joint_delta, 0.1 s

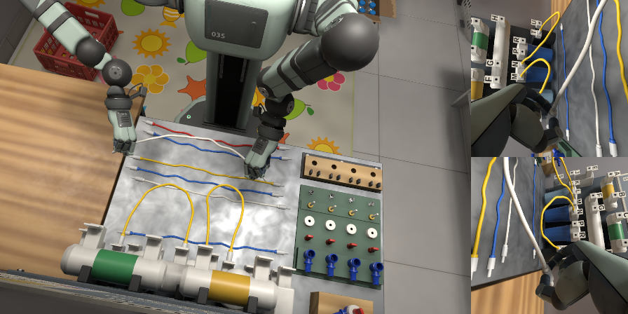R joints 116 79 33 145 4 51 -121, 428 -241 119, 44 -28 -85, 74 65 17, 3, tips 14 28 90, 16 48 92, 5 38 52, -9 37 47. L joints 130 1 36 143 55 52 -3, 430 132 132, 35 34 -87, -80 59 -8, 3, tips 14 -28 90, 16 -49 92, 5 -38 52, -8 -37 47. Torso joints 725. Base. Camera 755 38 956, -41 3 -91, -16 98 10

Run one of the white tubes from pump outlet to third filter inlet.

R608579510484653350517497t501507497i501493497m500500500r500500500 L534613544501378477250497t501492496i501508495m500500500r500500500 B500500500
